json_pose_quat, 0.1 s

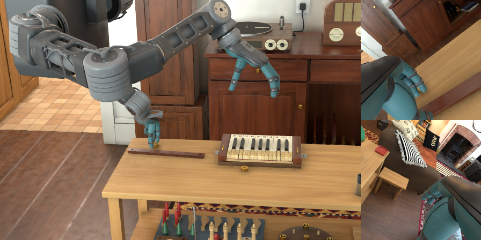R 587 -60 465, 0 0 -100, 100 0 0, 96, tips 15 -12 123, 21 106 124, 4 106 125, -13 107 122. L 93 372 51, 1 -1 -100, 12 -99 1, 35, tips 15 -22 125, 24 -72 125, 6 -72 125, -10 -40 66. Base. Camera 947 -1532 1019, -33 86 -39, 94 35 -4
{"right": {"position": [0.587, -0.060, 0.465], "rotation": [0.000, -0.707, -0.707, 0.000], "gripper": 0.096, "thumb": [0.015, -0.012, 0.123], "index": [0.021, 0.106, 0.124], "middle": [0.004, 0.106, 0.125], "ring": [-0.013, 0.107, 0.122]}, "left": {"position": [0.093, 0.372, 0.051], "rotation": [0.003, 0.998, 0.059, 0.004], "gripper": 0.035, "thumb": [0.015, -0.022, 0.125], "index": [0.024, -0.072, 0.125], "middle": [0.006, -0.072, 0.125], "ring": [-0.010, -0.040, 0.066]}, "base": [0.000, 0.000, 0.000]}

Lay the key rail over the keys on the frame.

{"left": {"position": [0.094, 0.371, 0.028], "rotation": [0.005, 0.998, 0.057, 0.002], "ring": [-0.010, -0.040, 0.065]}}
